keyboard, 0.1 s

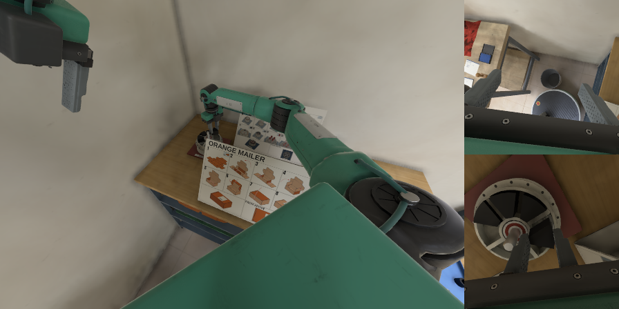R -101 564 680, 0 100 0, 70 0 72, 33. L -247 95 152, -56 80 -21, 25 40 88, 110. Base. Head -30 49. Camera 684, 0 75 66, 100 0 0

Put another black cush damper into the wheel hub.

R> f2 w1 x6
